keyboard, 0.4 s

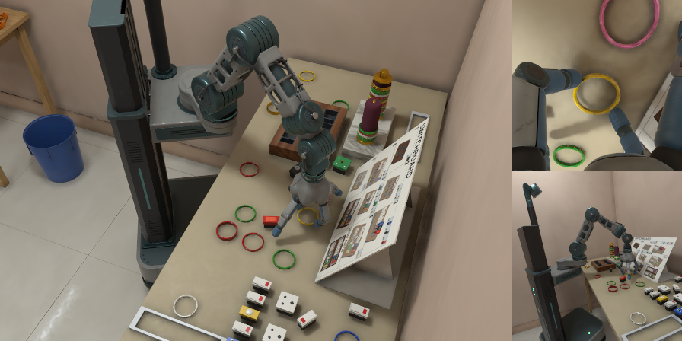R 142 1107 847, 0 100 0, 61 0 -79, 55, tips 0 -37 157, 114 0 146, 0 37 158, -114 0 146. Base. Camera 1134, 0 74 67, 100 0 0

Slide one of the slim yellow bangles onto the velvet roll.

> d5 r67 w6 q10 x15
